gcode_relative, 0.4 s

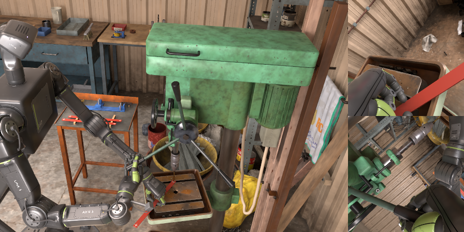R 488 -127 1051, -4 63 78, 25 76 -60, 0, tips 17 52 119, 20 59 125, 4 42 121, -12 46 120, -28 51 109. L 558 -33 696, 1 4 -100, -89 45 1, 7, tips 17 -31 107, 18 -62 109, 6 -45 63, -10 -43 56, -22 -42 51. Base. Camera 634 -1088 1864, -1 84 -54, 100 4 4

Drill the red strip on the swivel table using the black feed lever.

T1 G91 G1 X0.6 Y-0.1 Z-1.3 A0.0 B-0.4 C-0.1 S0.0
T2 G91 G1 X0.0 Y0.0 Z0.0 A0.0 B0.0 C0.0 S0.0
